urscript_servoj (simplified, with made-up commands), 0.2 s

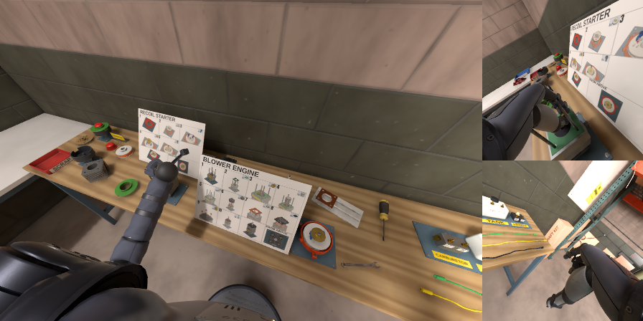R joints -23 20 96 100 45 -67 -22, 69 -769 1056, 17 -29 -94, 47 -81 34, 62, tips 15 -6 124, 15 99 125, 6 44 74, -10 40 66, -22 40 59. L joints 1 22 8 108 -23 -82 72, 485 491 980, 28 20 -94, -25 -93 -27, 3, tips 16 -37 125, 23 -52 125, 6 -59 126, -10 -42 57, -22 -42 52. Torso joints 843. Base. Camera 127 22 1555, 66 19 -72, 27 -96 0
right: servoj([-0.3972, 0.3508, 1.6763, 1.7457, 0.7881, -1.1709, -0.3873])
right: rq_move(90)
right: set_thumb([0.015, -0.006, 0.124])
right: set_index([0.015, 0.099, 0.125])
right: set_middle([0.006, 0.044, 0.074])
right: set_ring([-0.010, 0.040, 0.066])
right: set_little([-0.022, 0.040, 0.059])
left: servoj([0.0209, 0.3830, 0.1356, 1.8869, -0.4080, -1.4332, 1.2532])
left: rq_move(247)
left: set_thumb([0.016, -0.037, 0.125])
left: set_index([0.023, -0.052, 0.125])
left: set_middle([0.006, -0.059, 0.126])
left: set_ring([-0.010, -0.042, 0.057])
left: set_little([-0.022, -0.042, 0.052])
set_torso([0.843])
set_base([0.000, 0.000, 0.0000])

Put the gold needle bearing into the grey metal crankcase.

right: rq_move(91)
right: set_thumb([0.014, -0.005, 0.124])
left: servoj([0.0406, 0.3818, 0.1249, 1.8628, -0.4127, -1.4590, 1.2375])
left: rq_move(255)
left: set_thumb([0.014, -0.041, 0.124])
left: set_middle([0.006, -0.055, 0.124])
